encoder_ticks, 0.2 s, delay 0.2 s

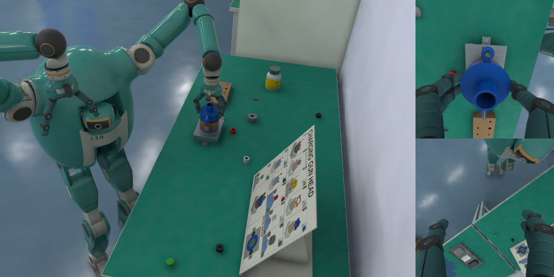R joints -6 147 55 101 -34 94 140, 322 -187 395, 0 0 -100, 0 100 0, 126, tips 0 -75 146, 12 74 147, -12 74 147. L joints 60 123 -59 135 105 -68 67, 269 410 118, -2 0 -100, -81 -58 1, 75, tips 0 48 146, 12 -43 147, -12 -43 147. Torso joints 467. Base. Camera 1214 -500 1067, -55 53 -64, 67 74 3
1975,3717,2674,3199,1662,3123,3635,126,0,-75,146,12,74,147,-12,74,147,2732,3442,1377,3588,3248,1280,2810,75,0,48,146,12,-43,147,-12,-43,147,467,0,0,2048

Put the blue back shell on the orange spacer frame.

1975,3717,2674,3199,1662,3123,3635,126,0,-75,146,12,74,147,-12,74,147,2726,3437,1372,3589,3238,1287,2814,60,0,31,145,12,-28,146,-12,-30,146,467,0,0,2048
